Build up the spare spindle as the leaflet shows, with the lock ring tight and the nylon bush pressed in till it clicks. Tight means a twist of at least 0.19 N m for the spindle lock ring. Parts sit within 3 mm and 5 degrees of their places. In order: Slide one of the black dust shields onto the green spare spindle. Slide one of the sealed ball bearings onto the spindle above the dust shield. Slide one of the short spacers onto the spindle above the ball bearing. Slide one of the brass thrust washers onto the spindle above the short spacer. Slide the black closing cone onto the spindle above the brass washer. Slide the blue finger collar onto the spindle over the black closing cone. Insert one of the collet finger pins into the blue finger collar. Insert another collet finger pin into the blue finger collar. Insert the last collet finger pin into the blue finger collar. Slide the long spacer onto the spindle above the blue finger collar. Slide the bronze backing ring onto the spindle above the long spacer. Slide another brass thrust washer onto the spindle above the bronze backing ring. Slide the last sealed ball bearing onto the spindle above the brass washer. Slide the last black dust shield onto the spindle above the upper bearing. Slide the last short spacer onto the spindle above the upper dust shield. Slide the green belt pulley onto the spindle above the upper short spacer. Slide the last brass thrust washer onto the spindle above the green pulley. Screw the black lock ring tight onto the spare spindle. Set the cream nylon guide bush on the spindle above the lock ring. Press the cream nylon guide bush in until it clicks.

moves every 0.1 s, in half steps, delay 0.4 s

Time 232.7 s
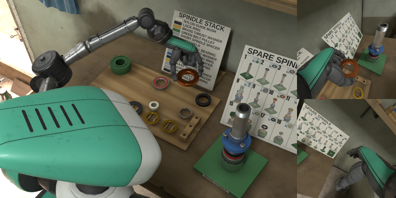C548 R608660364501600501559498581096t515488623i521606624m504606625r487607622l472604602e577672286 L526692451509590458402501482043t515493625i515414626m506455563r490457556l478458551e422681451

L575454406500508500500
L571466408500508500500
L563482412501508498500
L549496425500506497500e549484476
L533510440498504499500t503476498e532494483
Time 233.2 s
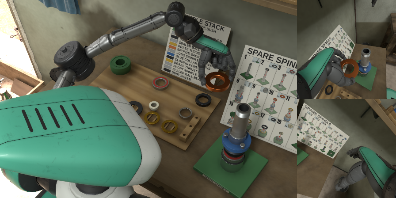C548 R608660364501600501559498581096t515488623i521606624m504606625r487607622l472604602e577672286 L546678428506590457401501489043t515493625i515414626m506455563r490457556l478458551e442671447

L517514463
L506518485
L501512498
hold
hold
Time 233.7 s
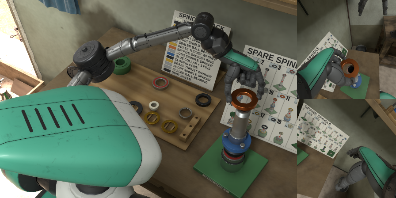C548 R608660363501600501559498581096t515488623i521606624m504606625r487607622l472604602e577672285 L558678411504590457400501494043t516493625i515414626m506455563r490457556l478458551e455669442

hold
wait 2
L496504499
L496510499
L497516498t500476498
L498520499
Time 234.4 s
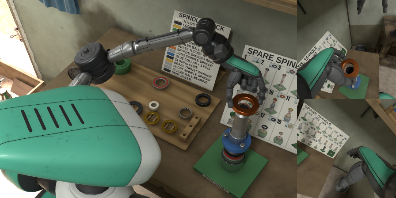C548 R608660363501600501559498581096t515488623i521606624m504606625r487607622l472604602e577672285 L558680411504590457400502494043t517493625i514414626m506455563r490457556l478458551e454670442

L498524499
L499522502
L499514502491500499500
L499508504481500499500
L499504504474500499500
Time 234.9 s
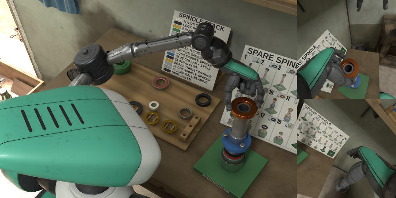C548 R608660363501600501559498581096t515488623i521606624m504606625r487607622l472604602e577672285 L557684410504590457400502494043t515493625i515414626m506455563r490457556l478458551e453672443

L499506504476502500500
L499522502484502498500
L497540500
L498564499e488528506
L500578500
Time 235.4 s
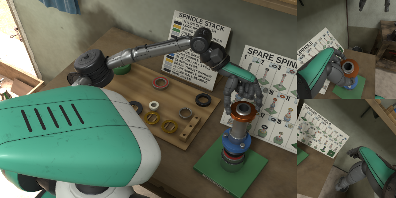C548 R608660363501600501559498581096t515488623i521606624m504606625r487607622l472604602e577672285 L557687411505583444400502494043t515493625i515414626m506455563r490457556l478458551e452679444

L500578500499502502500
L500562500
L500544500
L498526499
L498510499t503476497
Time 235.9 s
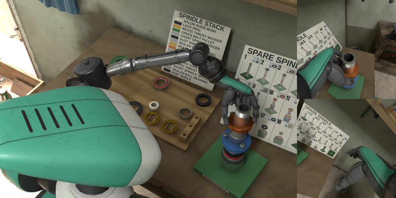C548 R608660364501600501559498581096t515488623i521606624m504606625r487607622l472604602e577672286 L557703411505581441400502495043t515493625i515414625m506455563r490457556l478458551e450687445

hold
L499500502
hold
Lt501482499i502517499
Lt500494500i500506500
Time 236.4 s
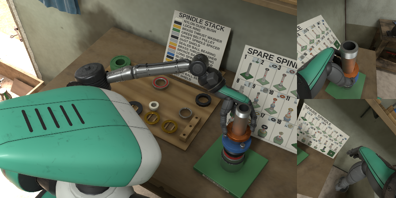C548 R608660363501600501559498581096t515488623i521606624m504606625r487607622l472604602e577672286 L557710411504581441400502495043t516493625i514414625m506455563r490457556l478458551e449691444

Lt500501500i500499500
Lt500501500i500499500
Lt500502500i500498500
Lt500502500i500498500
Lt500505500i500495500m500500502r500501501l500501501
Lt499506500i500495500m500501506r500501502
Lt499504500m500502507r500502506l500501504
Lm500501507r500501504l501502506
Lm500500505r500501507
Li501499500m500499504l500500503
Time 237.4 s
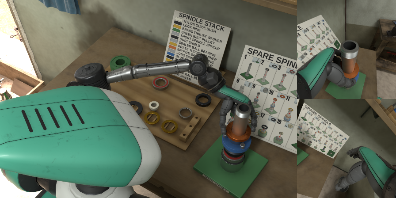C548 R608660363501600501559498581096t515488623i521606624m504606625r487607622l472604602e577672286 L557710411504581441400502495051t516498624i514408625m506455564r490458556l478458551e449691445

Lr500501504l500500502
hold
L500498503l501501502
L496498522503502500500
L491502547506504499500
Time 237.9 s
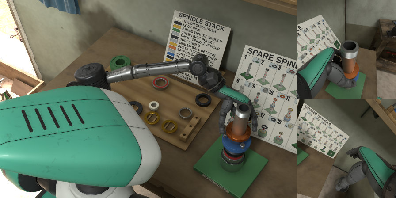C548 R608660363501600501559498581096t515488623i521606624m504606625r487607622l472604602e577672286 L557710411504581441400502495055t515501624i515406625m506457573r490459565l478460558e449691445

L479508571507504500500
L464516585510506500500e472498512
L447528588513508499500e457502516
L432538584514508500500e444508516
L419546575514508500500e432516515
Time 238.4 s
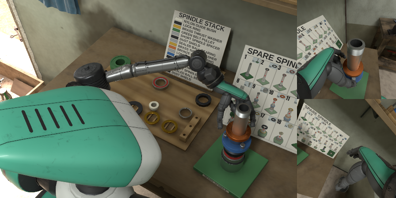C548 R608660363501600502559498581096t515488623i521606624m504606625r487607622l472604602e577672286 L556710417503582443400502497055t515501624i515405625m506456574r490460566l479461560e448691445

L413548566516510499500e425518512
L409554558513510499500e423518508
L409556555513508499500
L407556551513508499500
L405554550512508501500
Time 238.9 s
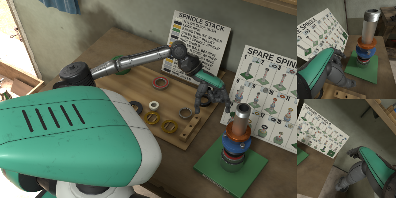C548 R608660363501600502559498581096t515488623i521606624m504606625r487607622l472604602e577672286 L537721440500589454400502504055t515501624i515405625m506456574r490460566l479461560e432694449

L402550551510506500500
L402546551508506499500
L409540548507506500500e432496488
L419530545506504499500
L436520538504502501500
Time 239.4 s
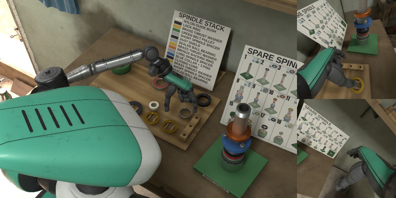C548 R608660363501600502559498581096t515488623i521606624m504606625r487607622l472604602e577672286 L515734452498593464401502511055t515501624i515405625m506456574r490460566l479461560e416697449

L452512529502502501500
L476504517
hold
L500500500
hold
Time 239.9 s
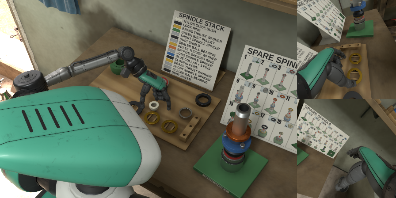C548 R608660363501600501559498581096t515488623i521606624m504606625r487607622l472604602e577672286 L493742464497595469401502514055t515501624i515405625m506456574r490460566l479461560e398697445

L500502500t500497500i500503500
L500516497t500495500i500505500
L499534492
L499546487i500503500
L498548486t500490500i500510500m500500498r500499498l500500498
L498542489t500497500i500503500m500501500r500499500l500499500
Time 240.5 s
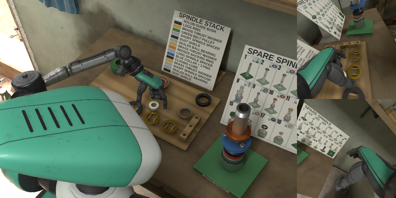C548 R608660363501600501559498581096t515488623i521606624m504606625r487607622l472604602e577672286 L492743465497595469401502514051t516499624i515408625m506456574r490460566l479461560e398697445

L499530492t500501500i500499500m500500501r500500501l500500501
L499516494m500500501l500500501
hold
hold
L500500500t500498500i500502500
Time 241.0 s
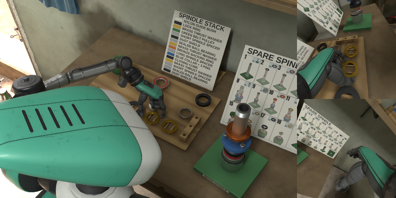C548 R608660363501600501559498581096t515488623i521606624m504606625r487607622l472604602e577672286 L492754462497595469401502514042t516493625i515414626m506457574r490459566l479461559e397701444

Lt500492500i500508500
Lt500489500i500512500
Lt499489500i499505500
Lt499497500i500503500r500500499
L500500500t500492499i501508499m500500497r500500497l500500498
Lt500487499i501515499l501500497
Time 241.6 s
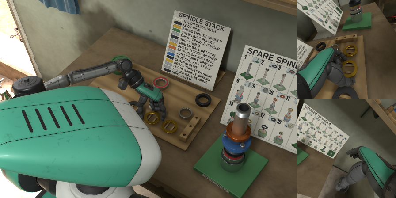C548 R608660363501600501559498581096t515488623i521606624m504606625r487607622l472604602e577672286 L492755462497595469401501514038t516490625i515418626m506456574r490460566l479461560e397701444

Li501514499m500500497r500500497
Lt500484498i501515498m500500497r500500497l501499497
Lm500500497r500500497
L500498500m500500497r500500497l500500498
L500482500m500500497r500500497l500500498
L504464498
